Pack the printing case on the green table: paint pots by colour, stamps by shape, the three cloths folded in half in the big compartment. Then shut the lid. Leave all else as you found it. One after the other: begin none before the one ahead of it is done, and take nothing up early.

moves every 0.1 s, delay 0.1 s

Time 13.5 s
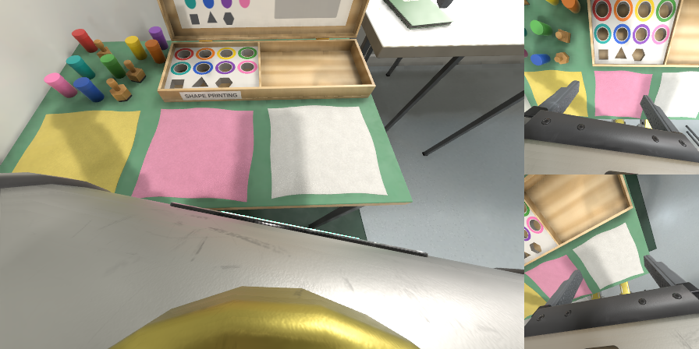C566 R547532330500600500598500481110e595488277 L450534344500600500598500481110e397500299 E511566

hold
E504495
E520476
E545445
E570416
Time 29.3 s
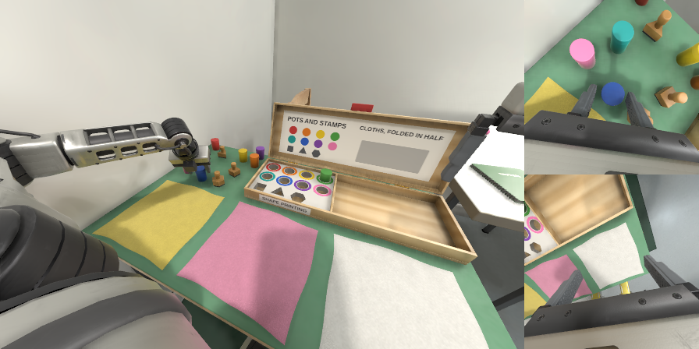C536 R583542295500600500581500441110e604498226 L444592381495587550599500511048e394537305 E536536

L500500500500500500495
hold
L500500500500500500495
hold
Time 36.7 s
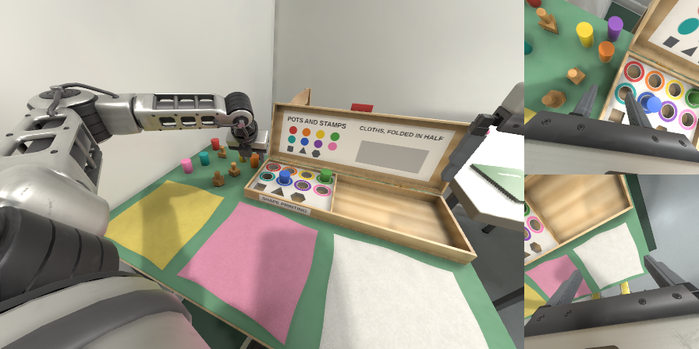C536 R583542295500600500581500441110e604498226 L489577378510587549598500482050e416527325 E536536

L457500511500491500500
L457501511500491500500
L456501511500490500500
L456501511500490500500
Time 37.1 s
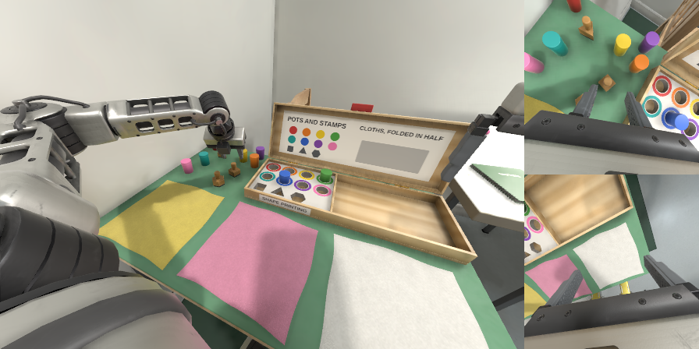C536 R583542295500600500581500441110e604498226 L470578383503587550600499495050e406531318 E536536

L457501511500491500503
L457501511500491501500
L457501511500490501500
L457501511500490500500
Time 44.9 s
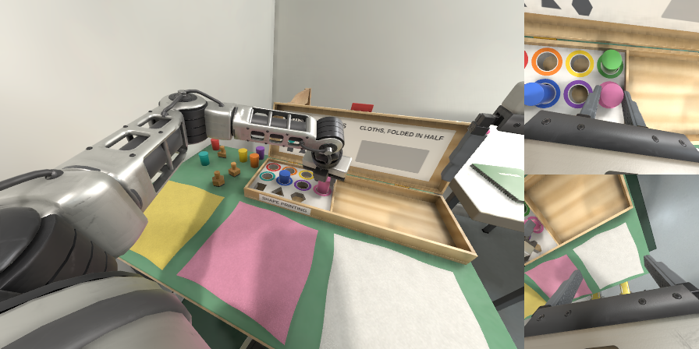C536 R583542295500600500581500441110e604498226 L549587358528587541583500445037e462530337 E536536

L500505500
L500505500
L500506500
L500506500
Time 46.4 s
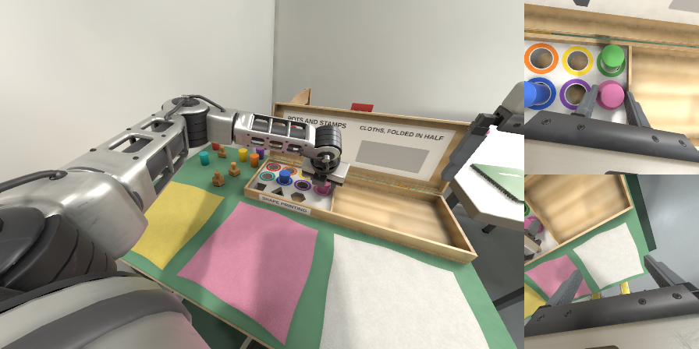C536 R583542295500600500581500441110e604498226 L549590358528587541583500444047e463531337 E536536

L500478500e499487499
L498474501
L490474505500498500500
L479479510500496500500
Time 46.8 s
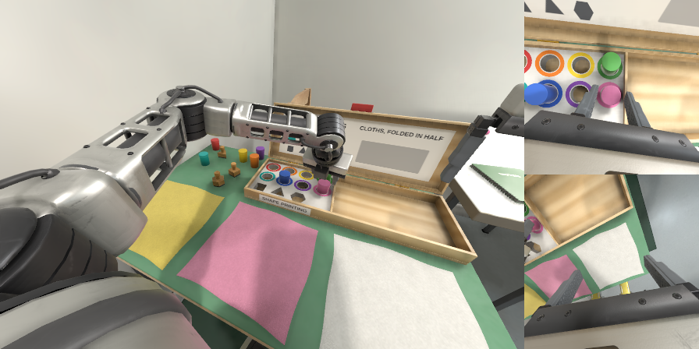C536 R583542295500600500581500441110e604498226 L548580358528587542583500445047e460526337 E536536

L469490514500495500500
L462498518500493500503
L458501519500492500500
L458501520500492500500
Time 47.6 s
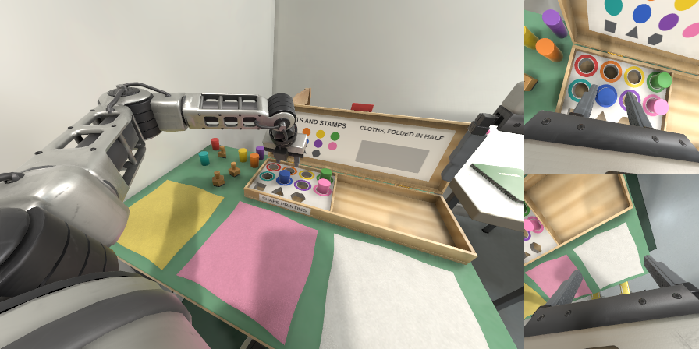C536 R583542295500600500581500441110e604498226 L517577373519586546593499462050e433527334 E536536

L458501520500492500500e473503490
L458501520500492500500
L458501519500492501500
L458501519500492501500
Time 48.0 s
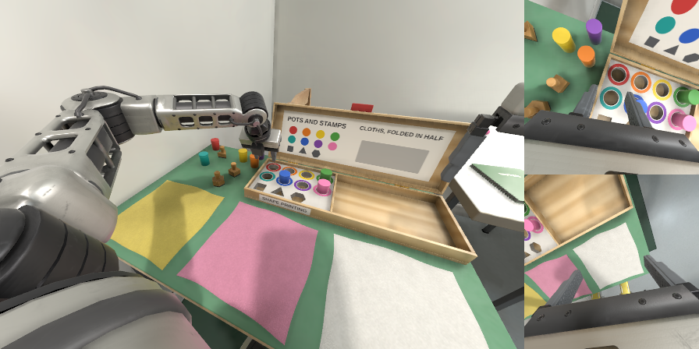C536 R583542295500600500581500441110e604498226 L501578381515586548596499472050e425528330 E536536

L458501519500492500500
L458501520500492500500
L458501520500493500500
L458501519500493500503
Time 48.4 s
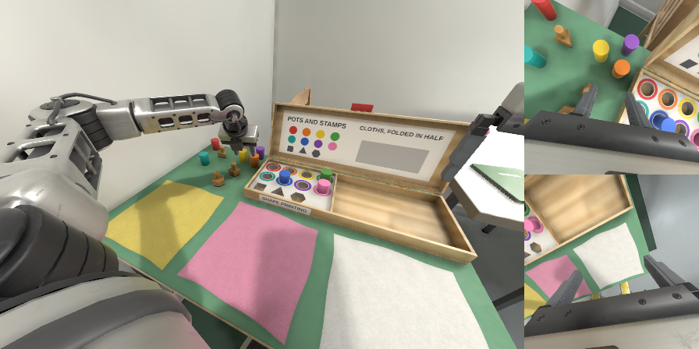C536 R583542295500600500581500441110e604498226 L481578390508587549599500485050e414531324 E536536

L458500519500492500500
L458500519500492500500
L458501519500492500500
L458501519500492500500
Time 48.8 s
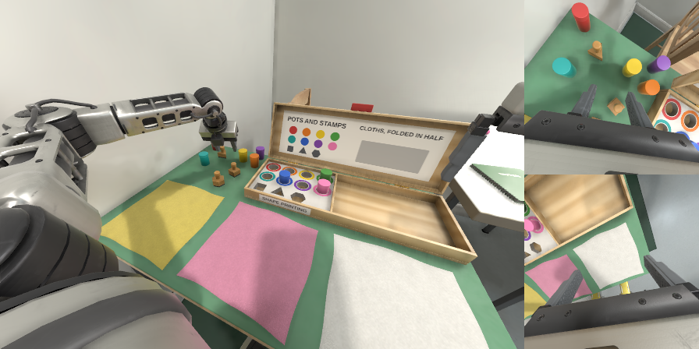C536 R583542295500600500581500441110e604498226 L465578397503587550600499494053e410532321 E536536

L458501519500492501500
L459502518500493501500
L465508516501494500500
L474516512501495500500
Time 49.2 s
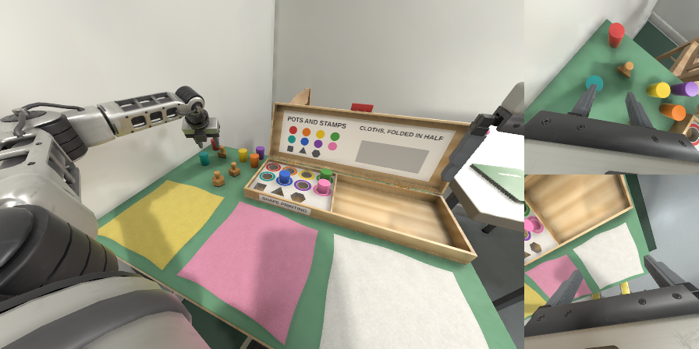C536 R583542295500600500581500441110e604498226 L445579406497587549600500507053e407533319 E536536

L486524506
L495527502500499500500
L500524500
L501517500e502499502
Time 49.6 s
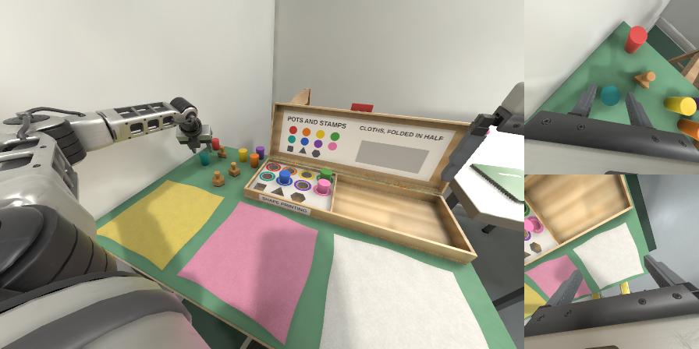C536 R583542295500600500581500441110e604498226 L440589409495587550599500510053e407535319 E536536

L501509500
L500503500
hold
hold
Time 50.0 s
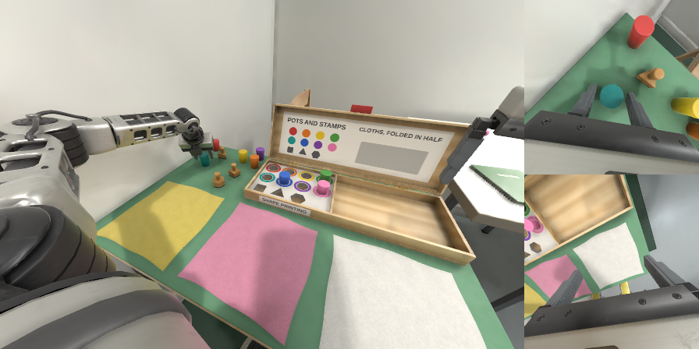C536 R583543295500600500581500441110e604498226 L440594409495587550599500510053e407535319 E536536

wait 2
L500500500500500500495
hold
L500500500500500500495
hold
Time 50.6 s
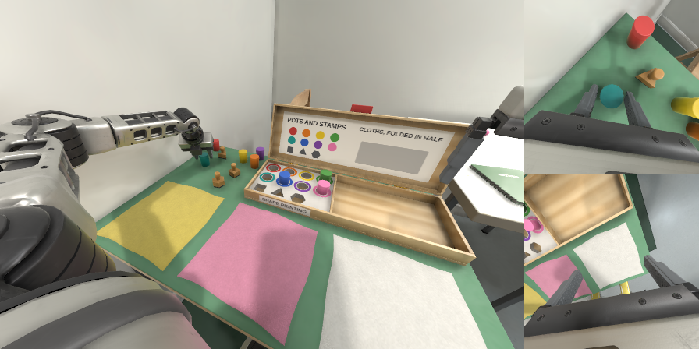C536 R583543295500600500581500441110e604498226 L440593409495587550599499510042e407535319 E536536

L500500500500500500495
hold
L500500500500500500495
hold
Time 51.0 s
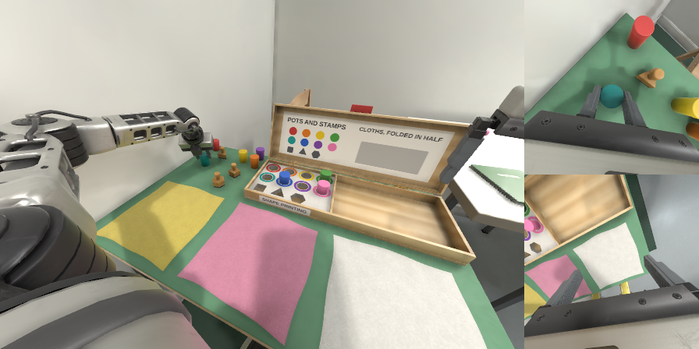C536 R583543295500600500581500441110e604498226 L440593409495587550599500510037e407535319 E536536

hold
L500500500500500500505
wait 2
L500493500
L500486500
L500478500
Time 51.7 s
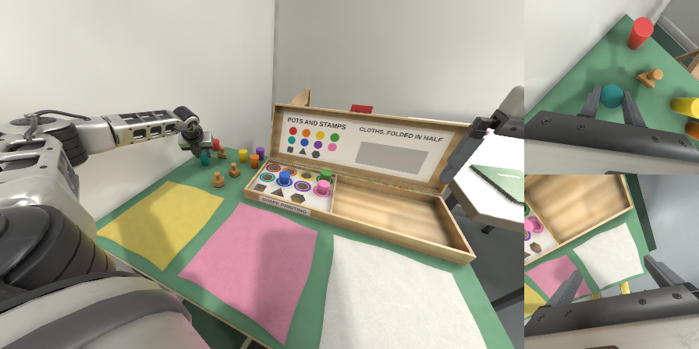C536 R583543295500600500581500441110e604498226 L440592409495587550599500510037e407535319 E536536

L501472500
L504466498
L509467496500501500500
L521478490500504500500
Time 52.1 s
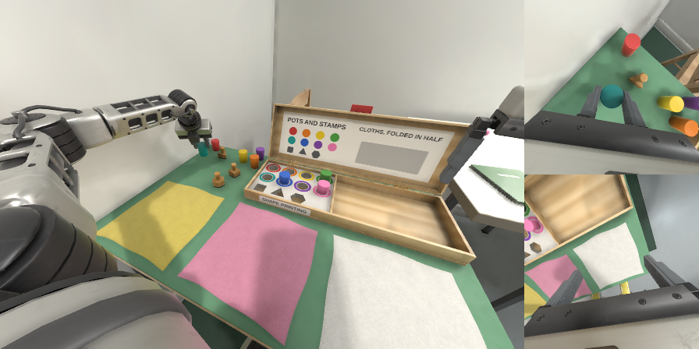C536 R583543295500600500581500441110e604498226 L442578408496587550600499510037e407533319 E536536

L534491485500506500500
L541498481500507500500
L543500480500507500500
Re499500500 L543500481500507500500e509495507
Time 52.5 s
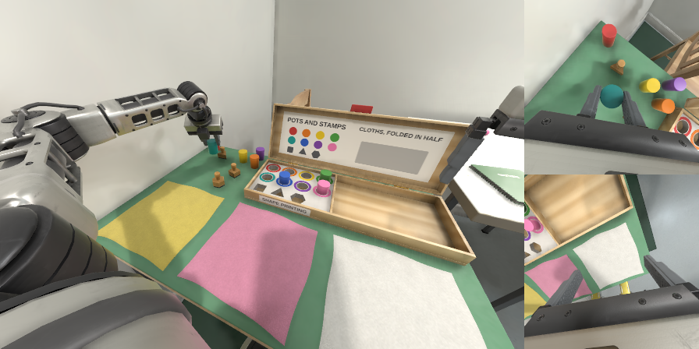C536 R583543295500600500581500441110e604498226 L455575401500586550600500501037e407533319 E536536

L542501481500507500500
L542499480500507500500
L542500480499507500500
L543500480499507500500
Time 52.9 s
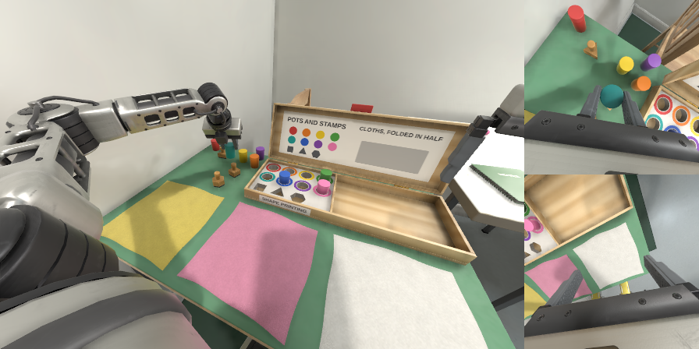C536 R583543295500600500581500441110e604498226 L476575392505586550599500490037e413531324 E536536

L543501480500507500500
L542501480500507500500e519494511
L542500481500508500500e521492511
L541500481500507500500
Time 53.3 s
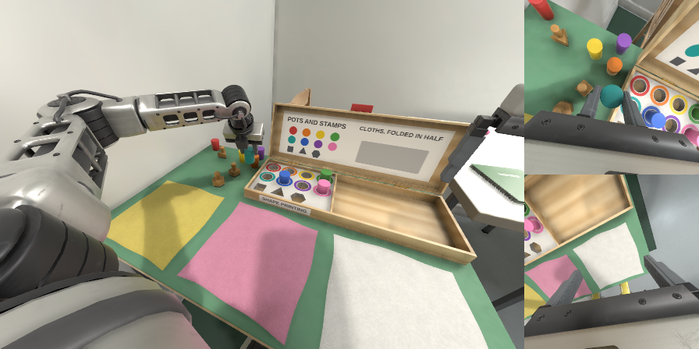C536 R583542295500600500581500441110e604498226 L491575384509587549598500481037e419529327 E536536

L537504482500506500500
L525512488500505500500
L512519494
L504520498
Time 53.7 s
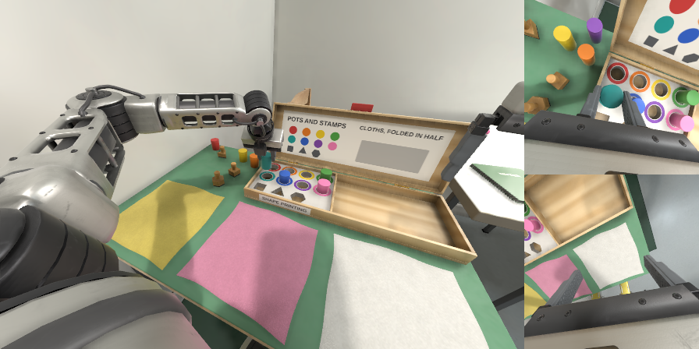C536 R583542295500600500581500441110e604498226 L505579378513587548596500473037e428528332 E536536

L501516500
L500509500
hold
hold
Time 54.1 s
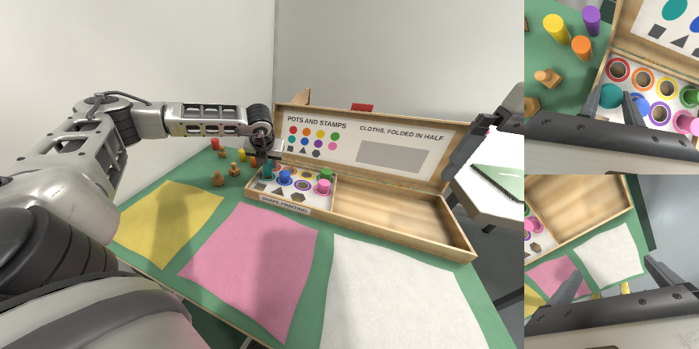C536 R583542295500600500581500441110e604498226 L505584378513587548596500473037e429530332 E536536

hold
L499500500
L499501499
L499502499
L499504500
L500505500
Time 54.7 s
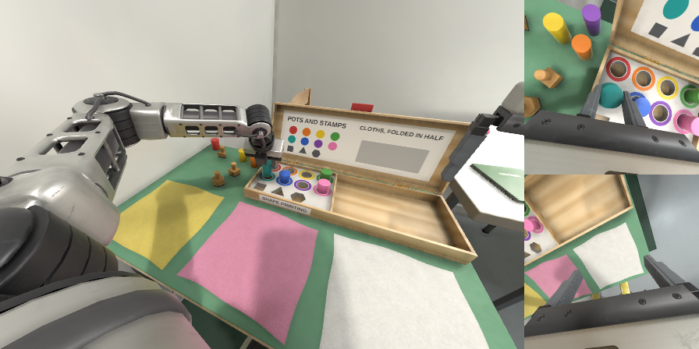C536 R583542295500600500581500441110e604498226 L505584378513587548596500473037e428530332 E536536

L500506500
L500506500
L500506500
L500505500
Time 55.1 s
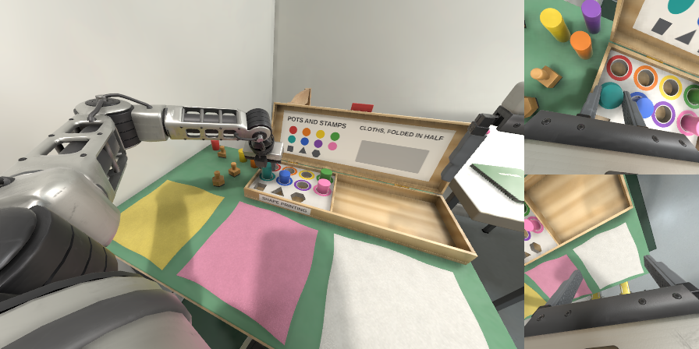C536 R583542295500600500581500441110e604498226 L505587378513587548596500473037e428531332 E536536

L500506500
L500506500
L500506500
L500505500
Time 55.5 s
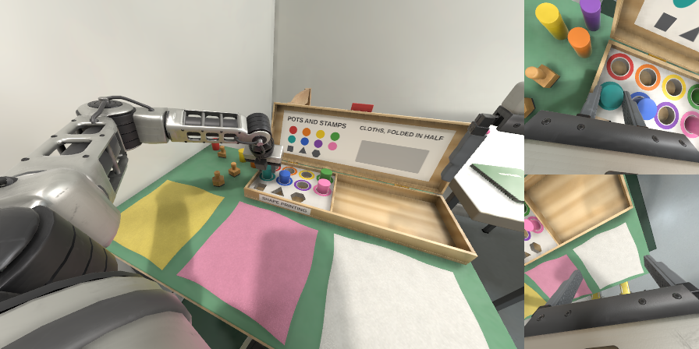C536 R583542295500600500581500441110e604498226 L505589378513587548596500473037e429532332 E536536

L500503500
hold
hold
L500501500500500500510
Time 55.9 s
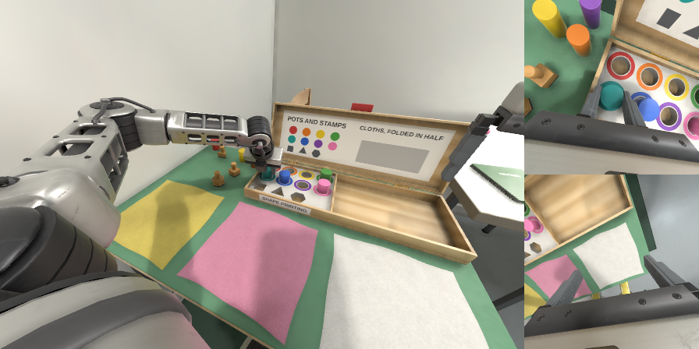C536 R583542295500600500581500441110e604498226 L505590378513587548596500473037e429532332 E536536

hold
hold
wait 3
L500494500
L500487500
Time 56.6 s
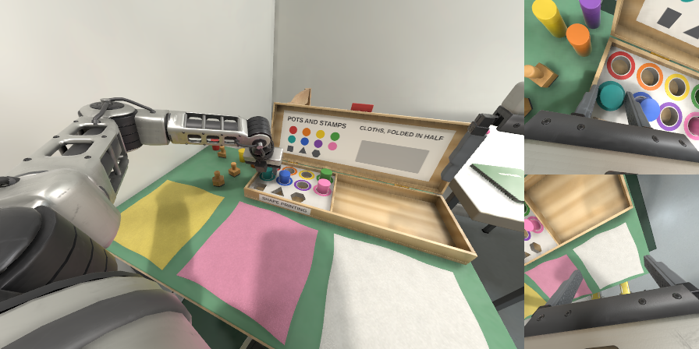C536 R583542295500600500581500441110e604498226 L505591378513587548596500473047e429532332 E536536

L500478500
L499474501e499490499
L495475509e497489498
L491480518500500500504
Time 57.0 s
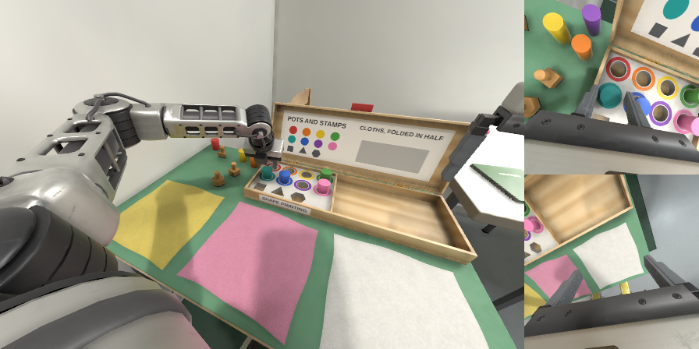C536 R583542295500600500581500441110e604498226 L505583378513587548596500473047e428530332 E536536

L486490529
L483497537500500500503
L481503540
L482504539
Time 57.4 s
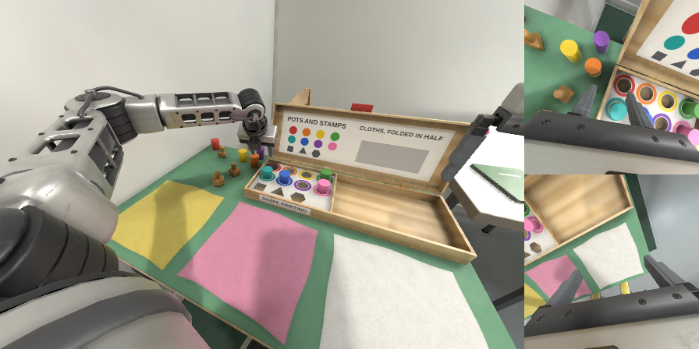C536 R583542295500600500581500441110e604498226 L499577389513587548596500473053e427529331 E536536

L485510532
L489518523
L494525512
L498527504
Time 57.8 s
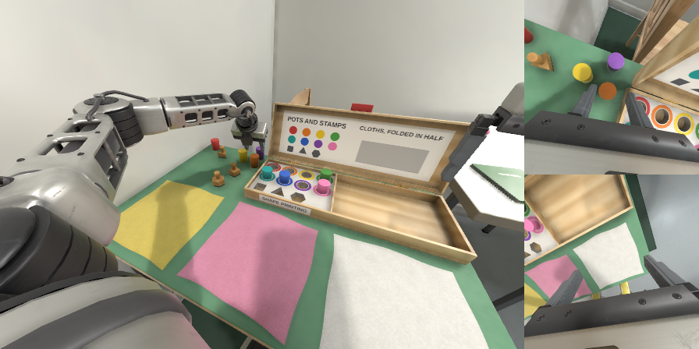C536 R583542295500600500581500441110e604498226 L493583403513587548596500473053e429532332 E536536

L500523501
L501516500
L500508500
L500503500
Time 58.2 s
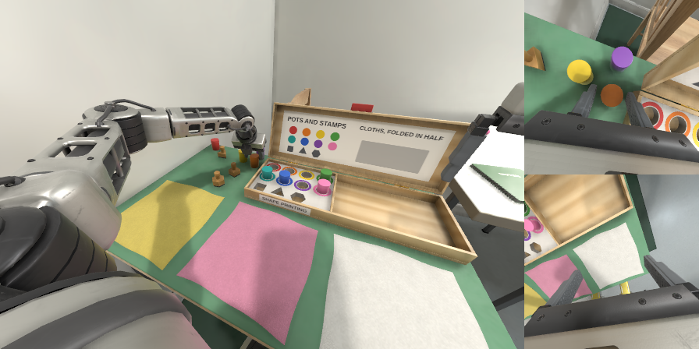C536 R583542295500600500581500441110e604498226 L493591404513587548596500473053e429534333 E536536

hold
hold
L500500500500500500495
hold
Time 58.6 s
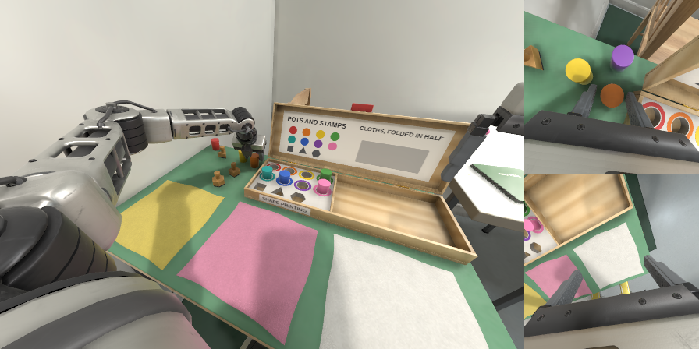C536 R583542295500600500581500441110e604498226 L493592404513587548596500473053e430534333 E536536

L500500500500500500495
L500500499500500500495
L500500499500500500495
L500500500500500500495
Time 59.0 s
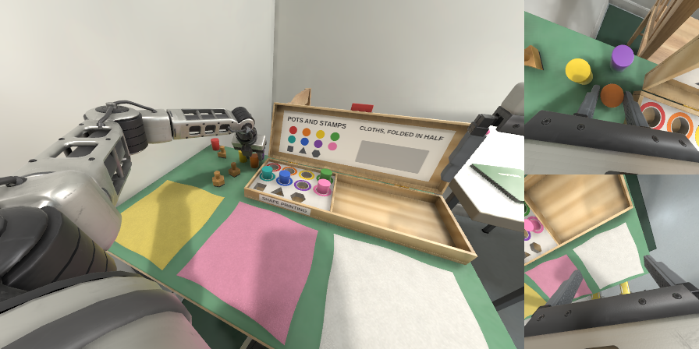C536 R583542295500600500581500441110e604498226 L493592404514587548596500473043e429534333 E536536

L500500501500500500495
hold
L500500500500500500495
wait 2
L500494500
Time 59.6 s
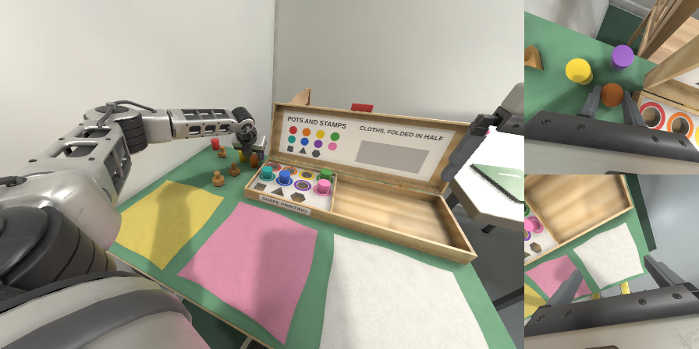C536 R583542295500600500581500441110e604498226 L493592404513587548596500473037e429534333 E536536

L500486500
L500478500e499489499
L501472500
L502467498
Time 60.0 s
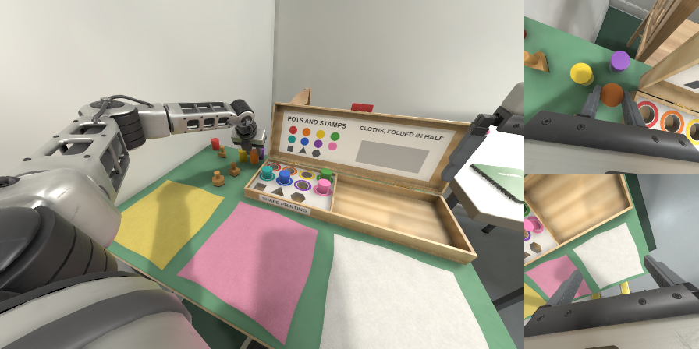C536 R583542295500600500581500441110e604498226 L493584404514587548596500473037e429530332 E536536

L506466494500501500500
L515476484500503500500
L524490474500505500500
L531498473500506500500
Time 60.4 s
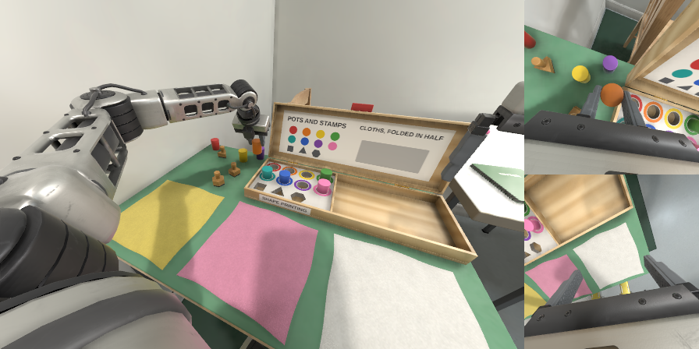C536 R583542295500600500581500441110e604498226 L498574398515586548595500469037e429528332 E536536

L536499476499505499500
L539500481499504500500
L541501484500504500500
L541502487500504500500e530495507
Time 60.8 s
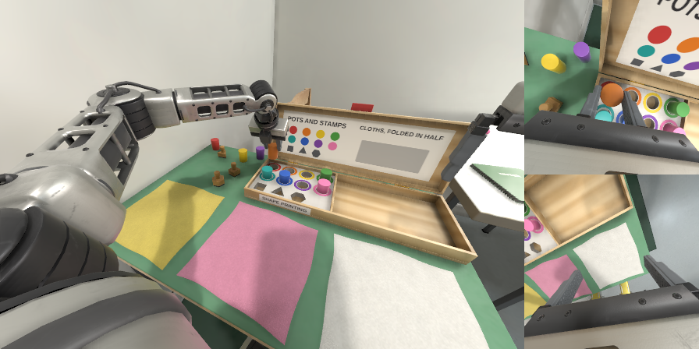C536 R583542295500600500581500441110e604498226 L515574389519587546593500463037e438527335 E536536

L537504488500503499500
L525511492500502499500
L512519496
L504520499
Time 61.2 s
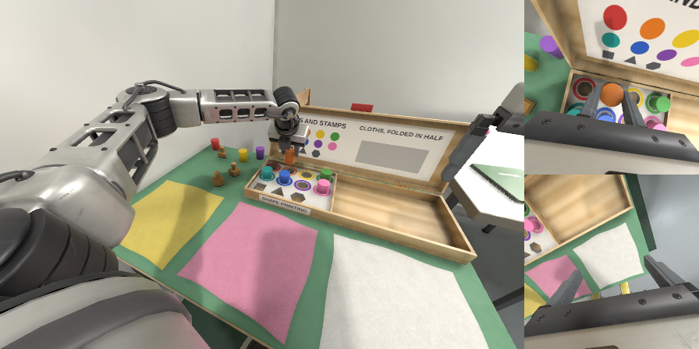C536 R583542295500600500581500441110e604498226 L525577385521587545591499460037e446527336 E536536

L501516500
L500509500
hold
hold
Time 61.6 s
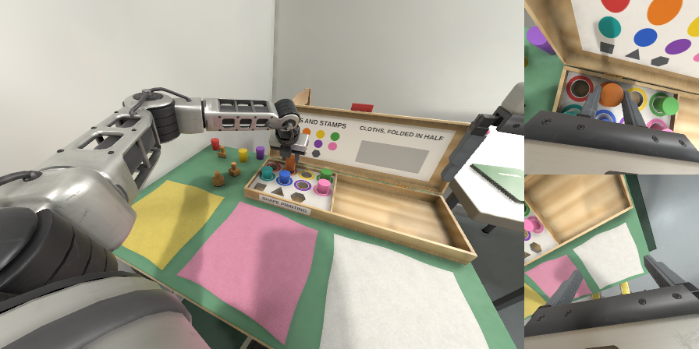C536 R583542295500600500581500441110e604498226 L526583385521587545591499459037e447529337 E536536

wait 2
L500501501
L500502501
L500504500
L500505500
L500506500
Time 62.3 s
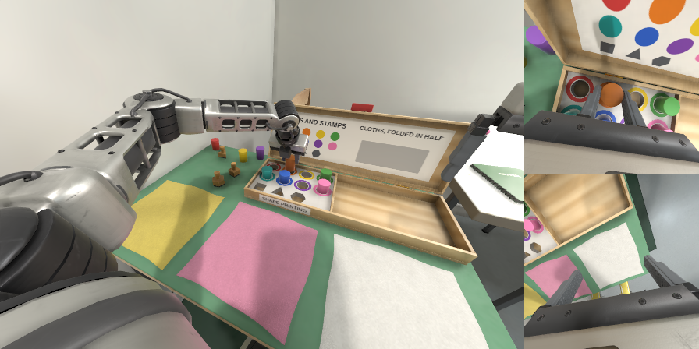C536 R583542295500600500581500441110e604498226 L526584385521587545591499460037e447530337 E536536

L500506500
L500506500
L500506500
L500505500
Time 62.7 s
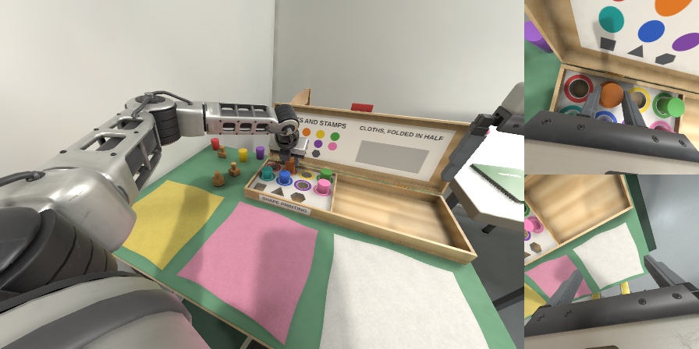C536 R583542295500600500581500441110e604498226 L526587385521587545591499460037e447531337 E536536

L500505500
L500505500
L500506500
L500505499
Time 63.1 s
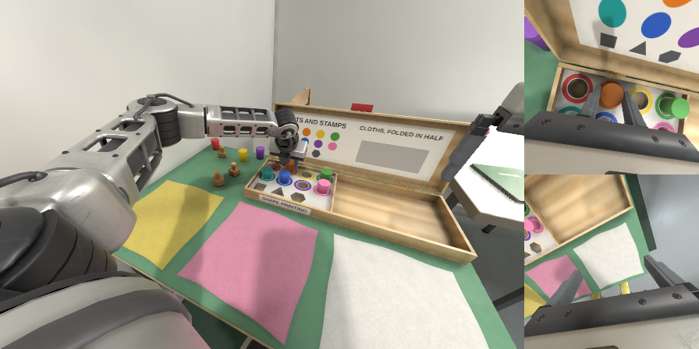C536 R583542295500600500581500441110e604498226 L526589385521587545591499459037e447532337 E536536

hold
hold
hold
L499500500500500501510
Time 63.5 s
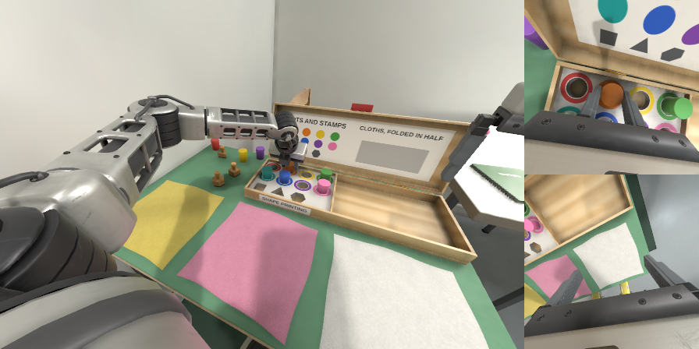C536 R583542295500600500581500441110e604498226 L526590385521587545591499459037e447532337 E536536

hold
hold
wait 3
L501494500
L500487500
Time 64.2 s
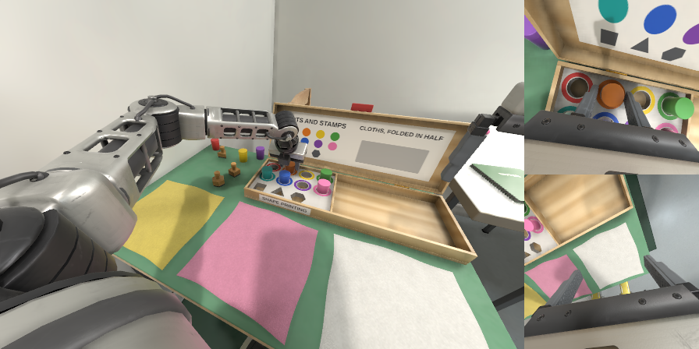C536 R583542295500600500581500441110e604498226 L526590385520587545591500459047e447532337 E536536

L500479500
L498475501
L492475504
L482479507500498500503
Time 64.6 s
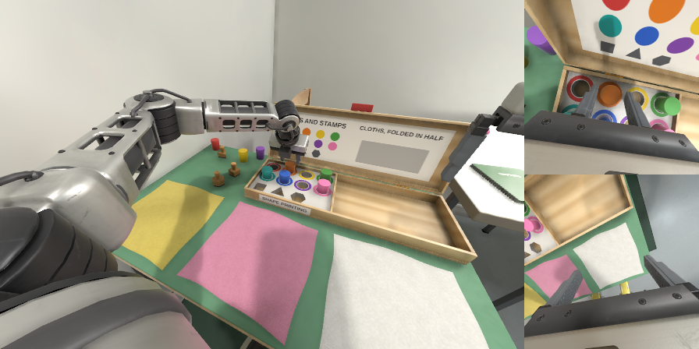C536 R583542295500600500581500441110e604498226 L525581386520587545591500459047e446529337 E536536

L471488512500497500500e478493495
L464497515500497499500
L460501516500496500500
L459502516500496500504
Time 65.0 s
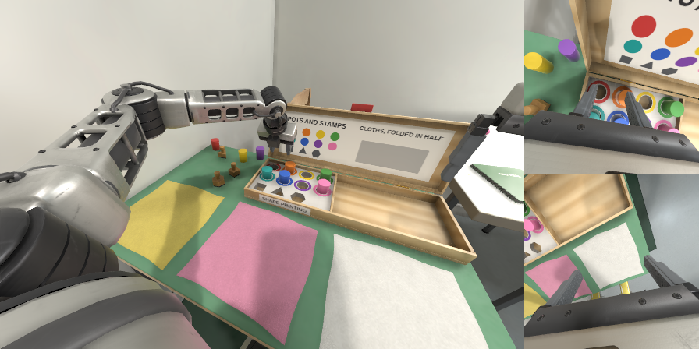C536 R583542295500600500581500441110e604498226 L515577390519587546593499462050e438527335 E536536

L460501517500496500500
L460502519500496500500
L464502523500496500500
L467502527500496500500
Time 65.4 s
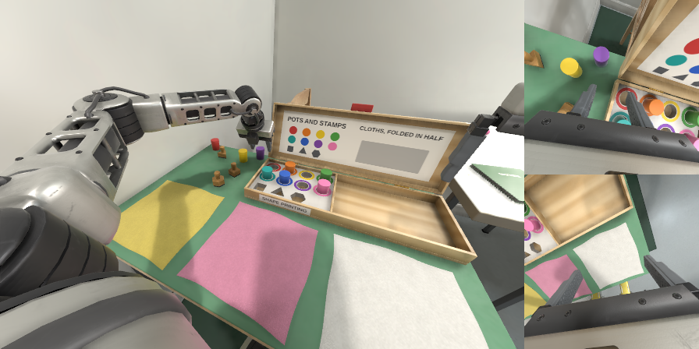C536 R583542295500600500581500441110e604498226 L496577399516587547595499469054e427530331 E536536

L470502530500496500500
L473504531501496500500
L479511526501497500500
L484519519500498501500
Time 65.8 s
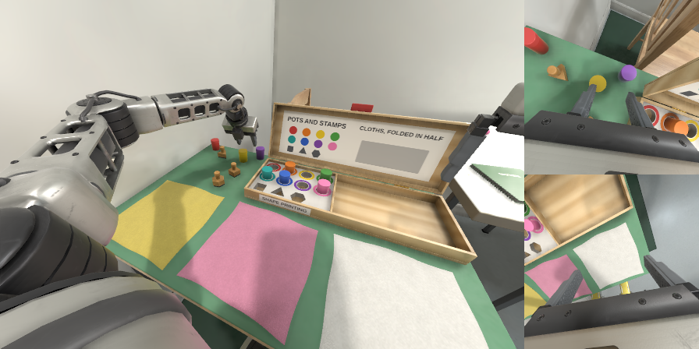C536 R583542295500600500581500441110e604498226 L484578410514586548596499474054e427531331 E536536

L491524511
L497526504500499500500e503506501
L500523500e502504501
L501516499
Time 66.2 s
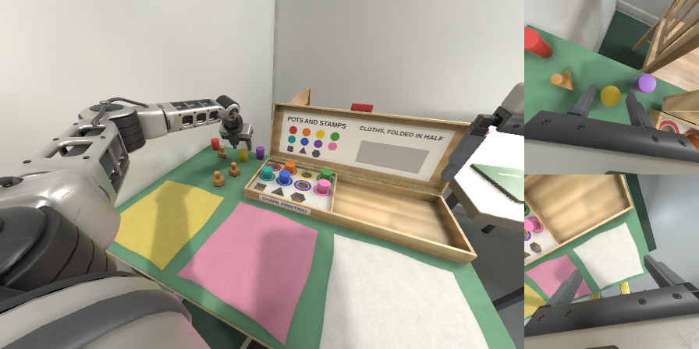C536 R583542295500600500581500441110e604498226 L480589415512587548597500476054e429534332 E536536

L501509500
hold
L500500500
hold
